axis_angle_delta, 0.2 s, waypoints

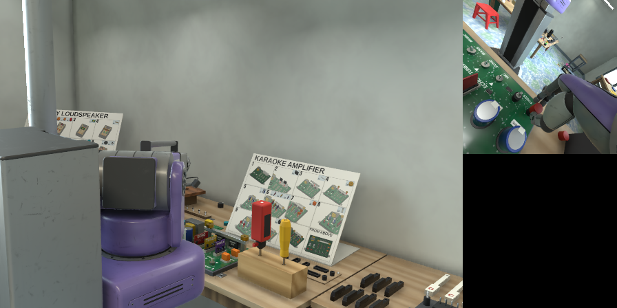R 481 460 56, 0 -1 -100, -98 -17 0, 19, tips 15 30 122, 24 63 123, 6 64 123, -8 31 78, -18 32 70. Base. Camera -525 -779 646, 72 67 -21, 68 -73 3

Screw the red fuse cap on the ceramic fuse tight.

position: 0.0 0.0 0.0; rotation: 0.55 0.82 0.15 0.4; gripper: 1.5; thumb: 0.0 0.0 -0.1; index: 0.0 -0.4 -0.1; middle: 0.0 -0.4 0.0; ring: 0.0 0.0 -0.1; little: 0.0 0.0 0.0
base: 0.0 0.0 0.0
